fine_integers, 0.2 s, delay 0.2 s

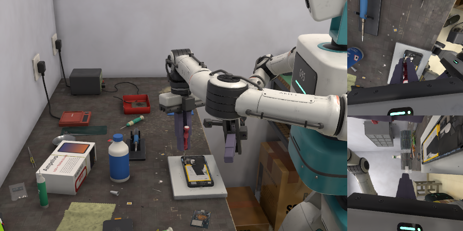R 313 -11 86, 16 99 -5, -17 -3 -99, 0. L 440 -98 73, -5 10 -99, -85 -53 -1, 11. Base. Camera 432 973 646, 3 -91 -41, -100 -4 1
31333,-1129,8606,-16052,2563,14,0,44016,-9825,7328,-26916,14979,1423,1122,0,0,0

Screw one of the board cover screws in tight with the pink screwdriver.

31310,-1119,8637,-16050,2564,18,49,44218,-9608,7740,-30662,5718,1581,0,3,5,-4
